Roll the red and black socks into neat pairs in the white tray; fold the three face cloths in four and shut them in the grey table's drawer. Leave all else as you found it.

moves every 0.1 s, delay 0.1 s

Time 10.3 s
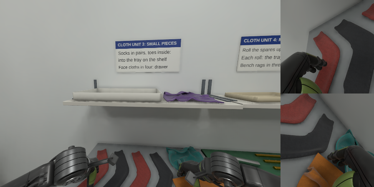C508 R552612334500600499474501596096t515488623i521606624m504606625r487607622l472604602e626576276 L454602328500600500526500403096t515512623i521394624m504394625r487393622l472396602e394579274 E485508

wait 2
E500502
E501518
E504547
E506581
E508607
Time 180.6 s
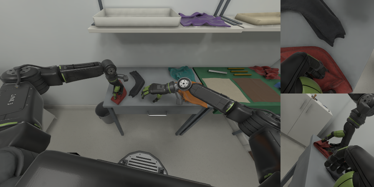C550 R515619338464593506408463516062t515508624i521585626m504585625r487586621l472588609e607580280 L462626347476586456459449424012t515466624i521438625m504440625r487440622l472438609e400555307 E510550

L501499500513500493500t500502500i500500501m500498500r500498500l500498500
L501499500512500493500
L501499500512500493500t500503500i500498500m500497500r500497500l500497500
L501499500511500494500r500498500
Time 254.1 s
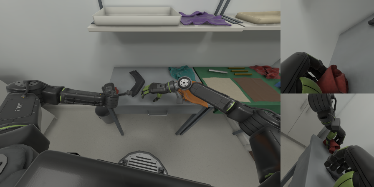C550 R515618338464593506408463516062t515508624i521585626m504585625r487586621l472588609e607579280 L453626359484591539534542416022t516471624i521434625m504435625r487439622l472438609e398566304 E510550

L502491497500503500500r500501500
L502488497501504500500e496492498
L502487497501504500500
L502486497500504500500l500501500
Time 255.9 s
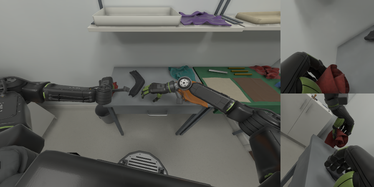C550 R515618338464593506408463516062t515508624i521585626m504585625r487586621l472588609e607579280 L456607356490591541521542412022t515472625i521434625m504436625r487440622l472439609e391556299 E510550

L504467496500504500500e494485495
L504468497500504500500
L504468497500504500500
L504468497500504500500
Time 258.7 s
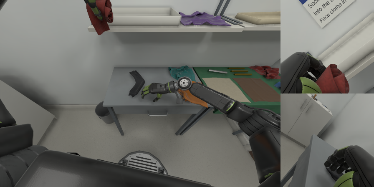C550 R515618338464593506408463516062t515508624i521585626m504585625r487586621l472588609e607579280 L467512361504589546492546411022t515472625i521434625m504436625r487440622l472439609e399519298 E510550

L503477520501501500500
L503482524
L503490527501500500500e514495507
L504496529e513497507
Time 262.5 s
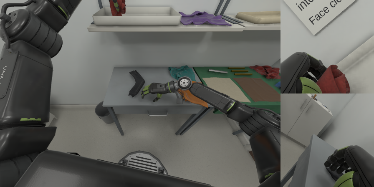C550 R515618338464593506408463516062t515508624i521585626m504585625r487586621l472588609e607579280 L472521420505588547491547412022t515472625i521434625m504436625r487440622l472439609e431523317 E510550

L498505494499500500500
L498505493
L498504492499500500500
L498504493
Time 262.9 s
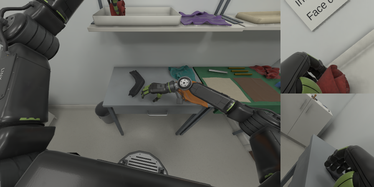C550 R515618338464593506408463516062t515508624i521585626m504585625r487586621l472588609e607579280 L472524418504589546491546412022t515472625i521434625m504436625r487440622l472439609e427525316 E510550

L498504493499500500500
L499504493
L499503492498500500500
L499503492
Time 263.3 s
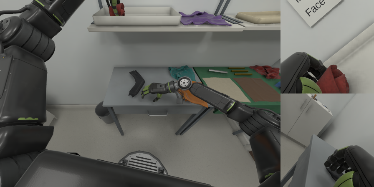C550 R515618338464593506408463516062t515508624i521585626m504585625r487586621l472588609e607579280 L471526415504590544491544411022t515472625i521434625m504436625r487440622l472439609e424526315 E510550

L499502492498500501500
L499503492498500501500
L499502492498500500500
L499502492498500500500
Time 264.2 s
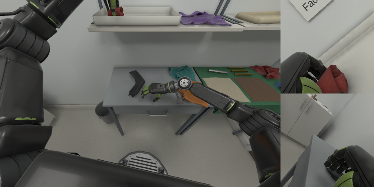C550 R515618338464593506408463516062t515508624i521585626m504585625r487586621l472588609e607579280 L470528411504591540491541409022t515472625i521434625m504436625r487440622l472439609e421526315 E510550

hold
L500499499r500499500l500498500
Lt500499500m500499500r500497500l500496500
L501499499499500500500t500506500i500494500m500493500r500491500l500490500
Lt500503500i500496500m500495500r500491500
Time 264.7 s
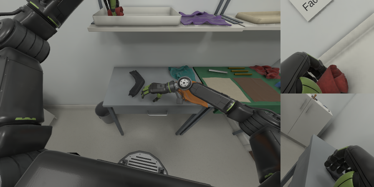C550 R515618338464593506408463516062t515508624i521585626m504585625r487586621l472588609e607579280 L470528411504591540491540409023t515472625i521434625m504435625r487438622l472436609e422526315 E510550

L500498500t500509500i500491500m500490500r500488500l500489500
Lt500505500i500498500m500497500r500495500l500496500
Lt500512499i500494500m500494500r500493500l500492500
L500499499499500500500t499507500i500500501m501500500r500499499l501499500
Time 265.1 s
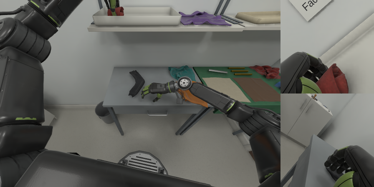C550 R515618338464593506408463516062t515508624i521585626m504585625r487586621l472588609e607579280 L470528411504592540491540409036t515478624i521427625m504426625r487427622l472426609e422526315 E510550

Lt499513499i500495500m500495500r500494499l501493500
L500499499t499509500i500499500m500499500r500498500l500498500
Lt500514500i500494500m500494500r500493500l500493500
L500499500t500510500i500498500m500498500r500498500l500498500
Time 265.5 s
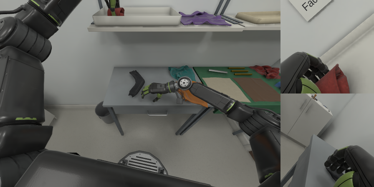C550 R515618338464593506408463516062t515508624i521585626m504585625r487586621l472588609e607579280 L470527411504592539491539408048t515486623i521422626m504422625r487422622l472419610e423526315 E510550

L500499500499500500500t500514500i500494500m500494500r500494500l500495500
Lt500511500i500498500m500498500r500498500l500498500
L500499499t500514500i500494500m500494500r500494500l500495500
Li500497500m500497500r500497500
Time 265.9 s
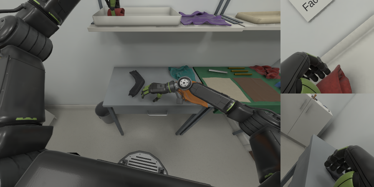C550 R515618338464593506408463516062t515508624i521585626m504585625r487586621l472588609e607579280 L470527412504593538491538408060t515492624i521418626m504418625r487417622l472415610e424525315 E510550

L500500499500500501500t500513499i500494500m500494500r500495500
L500500499t500511499r500496500l500497499
L500500499t500511499i500495500m500495500r500495500l500496499
L500499499500500500500t500510499i500496500m500496500r500496500l500495498
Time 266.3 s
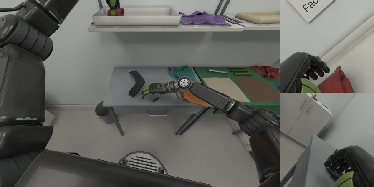C550 R515618338464593506408463516062t515508624i521585626m504585625r487586621l472588609e606579280 L470526412503593537491538408073t515500624i521412626m504412625r487412622l472411609e425524315 E510550

L500499499i500496500m500496500r500496500l500496498
L500498499500500500500t499508498i500496500m500496500r500496500l500496498
L499496499i500496500m500496500r500496500e502496499
L500494499t499505499i500496500m500496500r500496500l499494498e502495498
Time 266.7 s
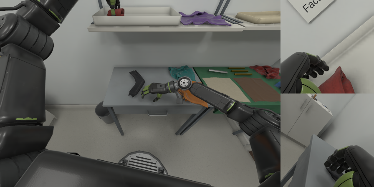C550 R515618338464593506408463516062t515508624i521585626m504585625r487586621l472588609e607579280 L470526412504593536491537407087t515509623i521407626m504407626r487406622l473409608e426523315 E510550

L500492498t500497501i500497500m500496500r500497500l499494497
L501492498t501494502i500497500r500497500l499494498
L500490498t501495502i500497500m500497500r500496500l500495498
L500488497r501497500
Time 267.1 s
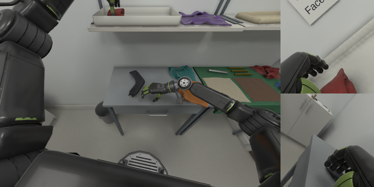C550 R515618338464593506408463516062t515508624i521585626m504585625r487586621l472588609e607579280 L470523412503593537491537408090t515507624i521402626m504403626r487402622l472403606e427522315 E510550

L500487496i500498500m500497500r501497500l500497499
L500486496
L500486496r500499500
L501486494t500501500
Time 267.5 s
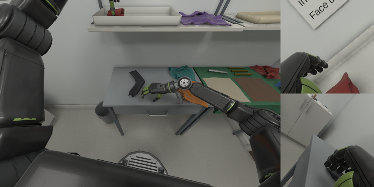C550 R515618338464593506408463516062t515508624i521585626m504585625r487586621l472588609e607579280 L470518411503593537491537408092t515506625i521400626m504400626r488399622l472400605e429519314 E510550

L501487493
L500488492
L499488490
L499488490
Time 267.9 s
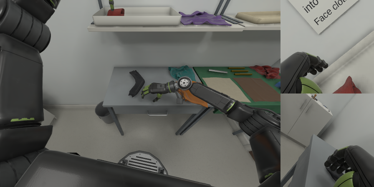C550 R515618338464593506408463516062t515508624i521585626m504585625r487586621l472588609e607579280 L470513408503593537491537408093t515507625i521400626m504400626r488399622l472400604e429517313 E510550

L500489490
L501490489
L501492491
hold
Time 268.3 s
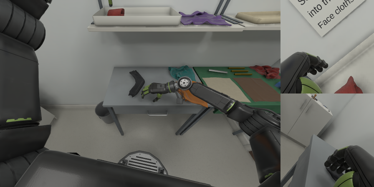C550 R515618338464593506408463516062t515508624i521585626m504585625r487586621l472588609e607579280 L470509404503593537491537408093t515507625i521400626m504400626r488399622l472400604e428515312 E510550

hold
L500499499
Lm500501500r500501500l500498499
R501499499 L500498488t500498501i500501500l500501501
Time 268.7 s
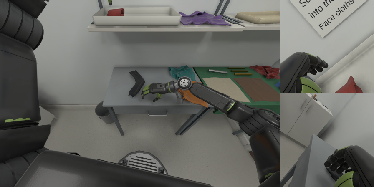C550 R515618338464593506408463516062t515508624i521585626m504585625r487586621l472588609e607579280 L470508404503593537491537408093t515507625i521400626m504400626r488399622l472400604e428515312 E510550

R503499499 L501496473t500493502i500503501r500503500l500503501
R505499499 L500495462500501500500t500499500i499500500e474499490
R506499499 L500495460t500496501i500502501m500501500r500504500l500503501e475498488
R507499499 L501497460500502500500t500501499i500502499m500504500e478499489
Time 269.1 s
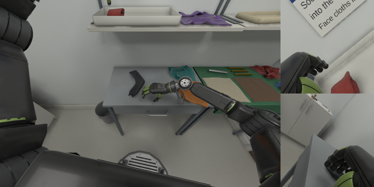C550 R516618338463593506408463516062t515508624i521585626m504585625r487586621l472588609e607579279 L470507393504593537490537408088t515503625i521401626m504400626r488402622l472402605e418515308 E510550

R507499500 L503498461t500499499m500504500r500503500l500502501
R508499500 L503499461499502500500m500504500r500503500l500502501
R508499499 L503501461499502500500t500498499i500503499m500505500r500503500l500503502
R508499499 L503506463499502500500t500497500i500505500r500504500
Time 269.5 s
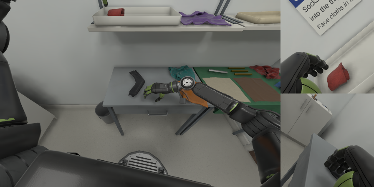C550 R519618338464593506408463516062t515508624i521585626m504585625r487586621l472588609e609579278 L471507376505593537488538408083t515502625i521404625m504405626r488406622l472405606e410515304 E510550

R508498499 L504513465499503500500t500495500i500505500m500505500r500504500l500503502
R510499500 L505520469498503500500t500495500i500505500m500504500r500504500l501503501
R510500500 L505525473497503500500i500505500m500504500r500504500l501504501e486508494
R510499500 L505529478497503500500t500496500i500504500m500504500l500503501
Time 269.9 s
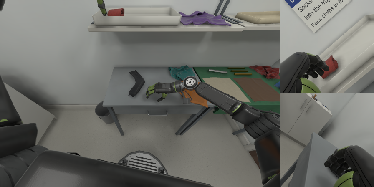C550 R523618339464593506408463516062t515508624i521585626m504585625r487586621l472588609e610580277 L473514362506593536485536408071t515497625i521410625m504411626r488410622l472408608e403519301 E510550

R510499499 L506532484498503501500t500498500i500502500m500501500r500504500l500503501
R510499499 L506534490498504501500t500493500i500504500m500502499
R510499500 L506536494497504501500t500499500i500502500m500501500r500503500l500503500
R510499500 L506537496496504501500t500494500i500504500m500503500
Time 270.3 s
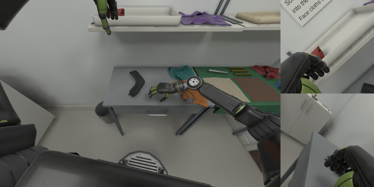C550 R527618339463593506408463516062t515508624i521585626m504585625r487586621l472588609e612580275 L475529356507594533479533408063t515492625i521415625m504414625r488414622l473412609e399525301 E510550

R510499500 L506536497496504500500t500499500i500501500m500501500r499502500l500502500e495513501
R511499500 L505536497497503500500t500494500i500504500m500502500e494513500
R511499499 L505537497497503501500t500498500i500502500r500502500l500502500e495514501
R510499499 L505537498497504501500t500494500i500504500m500502500e497515502
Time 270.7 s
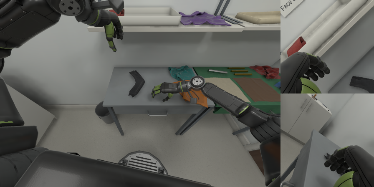C550 R532618339463593506408463516062t515508624i521585626m504585625r487586621l472588609e614580273 L478545355508596527474528408057t515488625i521418625m504416625r487416622l473414609e396531301 E510550

R510499499 L506537498497504501500t500499500i500501500m500501500r500502500l500502500e497515502
R510499500 L505537499496503501500t500494499i500504500m500502500e499514503
R510499500 L505537499496503501500t500501500i500501500m500501500e499515503
R510499500 L505537499497503501500t500498500i500502500r500501500l500501500e500514503
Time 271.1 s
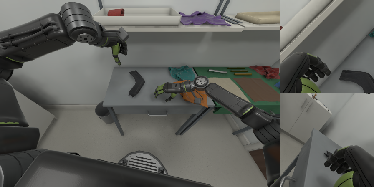C550 R536618339463593506408463516062t515508624i521585626m504585625r487586621l472588609e615579271 L480562355507597522469523408050t516484624i521421625m504417625r487418622l473417609e395538302 E510550

R510499499 L505536498497504502500t499502500m500501500r500501500
R510499499 L505536499496504502500t500497500i500501500r500502500l500502500
R509499499 L505537500496503501500t500493499i500504500m500502500r500503500l500503500
R508499499 L505537500496503501500t500498500i500501500m500501500
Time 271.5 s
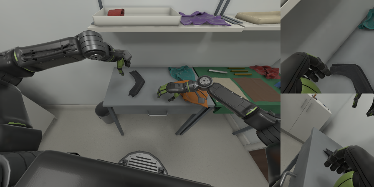C550 R540618339463593506408463516062t515508624i521585626m504585625r487586621l472588609e616579270 L482578354506599516464517408048t515483624i521422625m504418625r487420622l473418609e396544304 E510550

R508499500 L504537500496504502500t500495500i500504500m500502500r500503500l500502500
R508499500 L504536500496504502500t500501500i500501500m500501500e504510504
R508499499e502498499 L505537500496503502500t500496500i500503500m500502500r500503500l500502500
R507499499e502497499 L505536500496503502500t500502500i501500500m500505500l500502500
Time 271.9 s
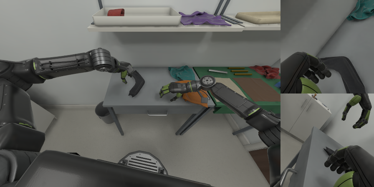C550 R544618339464593506408463516062t515508624i521585626m504585625r487586621l472588609e617578269 L484597354504600508458509410042t515479624i521426625m504420625r487423622l472421609e398549306 E510550

R506498500 L505536500496504502500t500499500i500501500m500501500r500503500l500503500
R505500499 L504537501496504502500t500495499i500504499m500501499
R505499499 L504537502495503502500t500499500i500501500m500501500
L502527501496502502500t500496500i500502500m500502500
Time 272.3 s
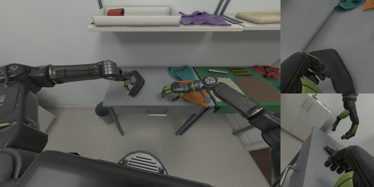C550 R547618339463593506408463516062t515508624i521585626m504585625r487586621l472588609e618578268 L486611355501600502453502412037t515477624i521428625m504422625r487426622l472424609e401555308 E510550

L501512499t500503501i500498501m500504501
R500499499 Lm500503500
Li500499500
Lt500502500
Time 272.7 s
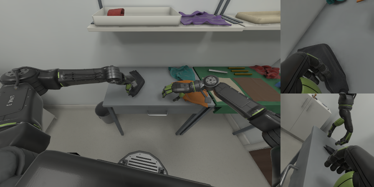C550 R547618339463593506408463516062t515508624i521585626m504585625r487586621l472588609e618578268 L486617355500600500452500412038t515479625i521427625m504427625r487426622l472424609e402557309 E510550

hold
L500498500
hold
R499498499 L500498500
hold
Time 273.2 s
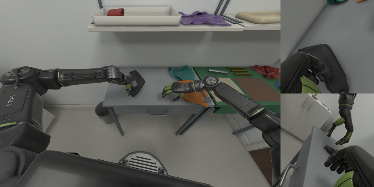C550 R547618339463593506408463516062t515508624i521585626m504585625r487586621l472588609e618578268 L486616355500600500452500412038t515480624i521427625m504427625r487426622l472424609e402557309 E510550

hold
L500500499
L500503500499500501500
L500507500497500502500l500501500
L500509500496500502500
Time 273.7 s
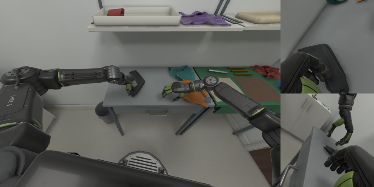C550 R547618339463593506408463516062t515508624i521585626m504585625r487586621l472588609e618578268 L486617355499600498452498412038t515480624i521427625m504427625r487426622l472424609e403557309 E510550

L500510501496500502500
L500510501496501502500
L500509500497500502500
L500509500497500502500
